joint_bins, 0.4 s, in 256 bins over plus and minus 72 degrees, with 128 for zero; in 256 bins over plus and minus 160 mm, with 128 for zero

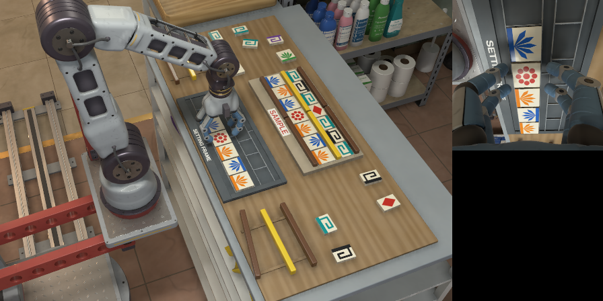R joints 1 -13 138 0 55 0, 594 -6 55, -1 0 -100, 100 -2 -1, 54, tips 18 -35 147, 18 35 147, -18 35 147, -18 -35 146. Torso joints 245. Base. Camera 245 -946 1165, 23 60 -77, 93 -36 0

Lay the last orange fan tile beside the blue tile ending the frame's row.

102 138 117 128 129 188 121 128 126 128 128 129 128 128 130 128 128 127 128 128 128 128 128
